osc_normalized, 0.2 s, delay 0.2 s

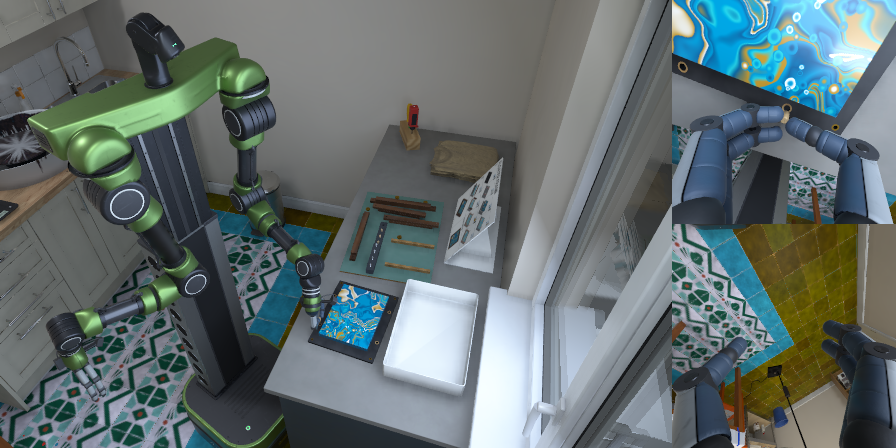R 43 -495 196, 32 -13 -94, 95 0 32, 84, tips 0 -51 146, 12 50 147, -12 50 147. L 337 160 39, 2 16 -99, 50 -85 -12, 2, tips 0 10 129, 12 -9 131, -12 -8 130. Base. Camera 1065 -599 1443, -47 57 -67, 79 61 -3

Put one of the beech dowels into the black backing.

[0.000, 0.000, 0.000, 0.000, 0.000, 0.000, -0.34, 0.000, 0.000, 0.000, 0.000, 0.000, 0.000, 0.000, 0.000, 0.000, 0.001, 0.000, -0.035, 0.005, 0.001, 0.000, 0.99, 0.000, 0.000, 0.000, 0.000, 0.000, 0.000, 0.000, 0.000, 0.000, 0.000, 0.000, 0.000]
